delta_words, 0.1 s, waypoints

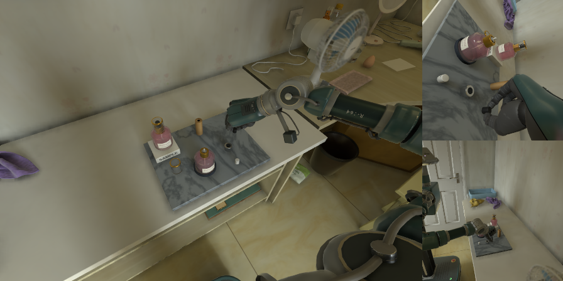R 75 466 437, -9 91 41, -99 -4 -13, 2, tips 15 34 124, 16 58 125, 6 44 67, -10 40 59, -21 40 53. Camera 541, 0 77 64, 100 0 0

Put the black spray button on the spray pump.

R left 28 up 25 near 33 ccw 9 close 2t501509497i501491497m500500498r500501498l500501499
